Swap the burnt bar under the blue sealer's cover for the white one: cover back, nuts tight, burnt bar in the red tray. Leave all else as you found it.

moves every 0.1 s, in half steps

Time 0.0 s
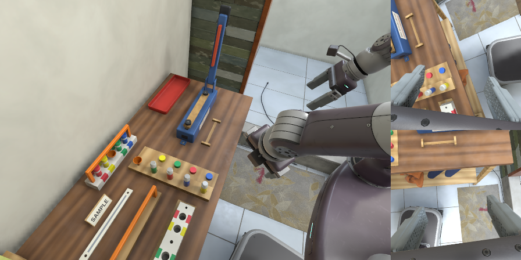C549 R607615393458588521529491595094e640524325 L552622332508591541558530424094e579525265

hold
B504498501
B513492505
R499500502 L499500502 B525485510
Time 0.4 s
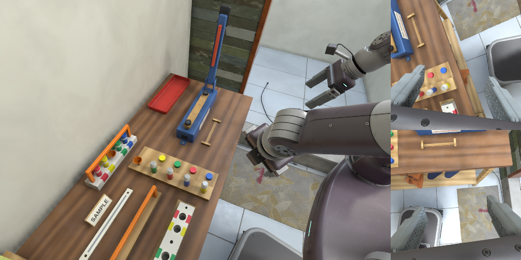C549 R605614395458588521528491595094e639524327 L550621333507590542558530425094e578525267

B536479514
B545474516
B551470519
B553470520
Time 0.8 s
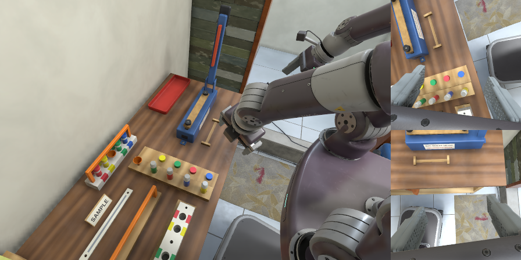C549 R591615413457588519524491597094e628524347 L539622349506591542562530427094e570525283

B550471519
B544474516
B536479513
B525486509
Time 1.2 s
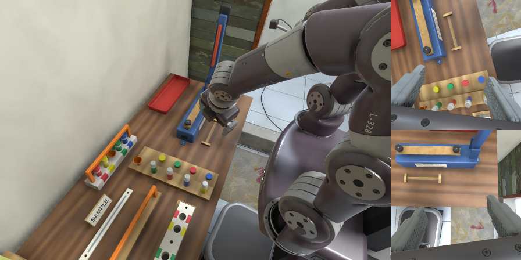C549 R574615432457589516519491598094e615524366 L526622365504591542565529430094e560525300

B512493505
hold
hold
hold
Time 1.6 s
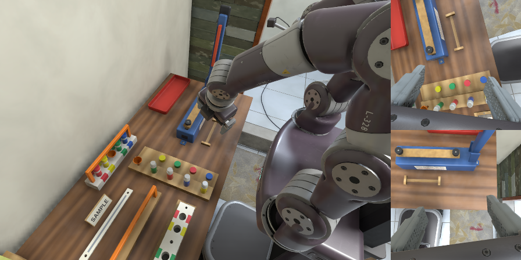C549 R573615433456588517519491598094e613524369 L524621366503591542566530431094e559525303

hold
hold
hold
hold
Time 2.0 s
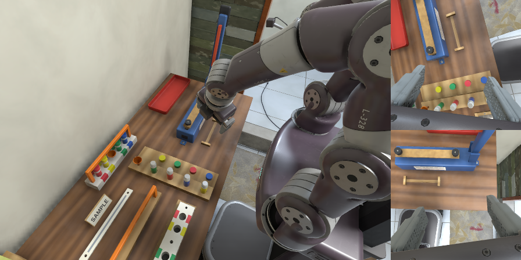C549 R572615434456588516518491598094e613524370 L524622367503591542566530431094e558525303

R490500493498496499460 L498500503500520507460
R480502490496492495460 L495500511498542516460
R467506488495488494460 L492504521497564525460
R459508485493486492487 L488506526498578530487
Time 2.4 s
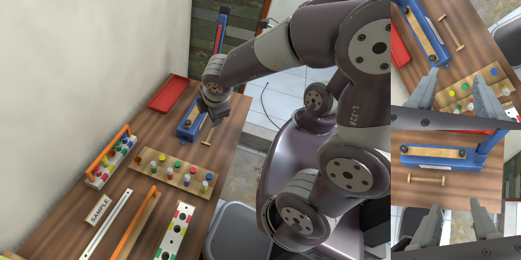C549 R567616432459590511512494599042e613524372 L523622370505592539533535412054e556526306

R452512485490484490500 L486508529498588533500
R446516485489484487500 L487510528497592535500
R444520489491486486500 L487512528498592533500
R444524492493488485500 L486512529499594532500
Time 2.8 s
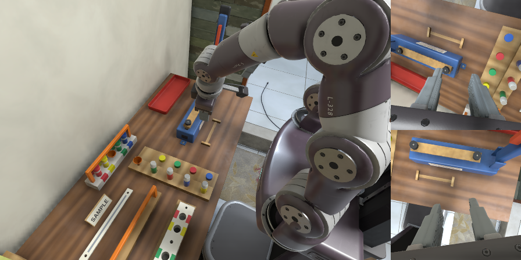C549 R556620429468595500501500600042e607524382 L520625376507594533462533414042e551529313

R446528495495490484500 L484516528499594532500
R450530501496494485500 L486518527499594529500
R451532506498496486500 L487520528497596528500
R453534510499500484500 L487522528497596528500
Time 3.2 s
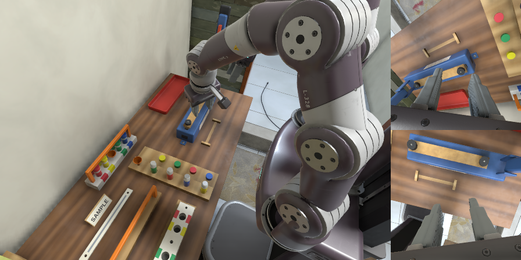C549 R545627430480598497497503600042e596527393 L516629383508596525410518461042e546533321

R455538514501502486500 L486526527498596526500
R459540519502504487500 L486528527498596523500
R462542522504506488500 L487530528496596522500
R465542524505508489500 L487532528496594522500
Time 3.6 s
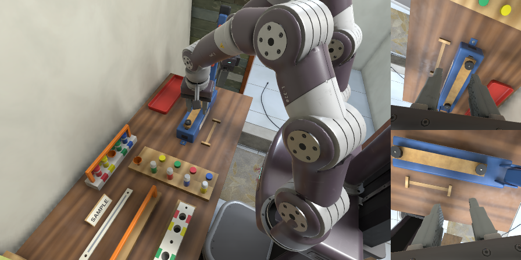C549 R536637435491600498501502600042e583533401 L513636389507598517405502530042e542539331

R467542525505508489500 L486534527496596519500
R469542529507508490500 L486536527496598519500
R470544530509510491500 L486540527495598516500
R473542530508510493500 L486542527494596515500
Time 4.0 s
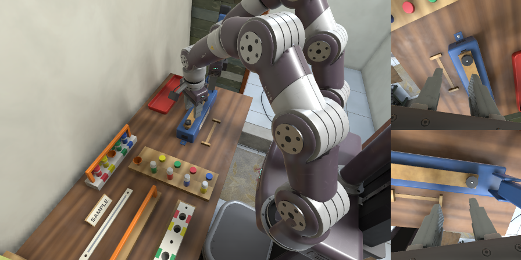C549 R530645440498600503506497600042e572541407 L510643395504599509441495581042e538547340

R478536526508510493500 L486542527493594512500
R482532524508508496500 L487540525493590510500
R487524518507506498500 L491534519492572507500
R492516511504504498500 L493526512494552505500
